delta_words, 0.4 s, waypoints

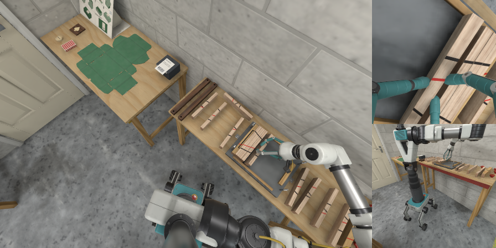R 392 899 211, -31 91 27, -66 -41 63, 25, tips 0 -13 199, 18 12 200, -18 12 200. Base. Head 20 69. Camera 1784, -1 93 37, 100 1 0

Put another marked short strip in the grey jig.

R left 5 down 5 away 2 tipaway 1 tipright 1 close 15t500530488i489476493m510476493 B500500500
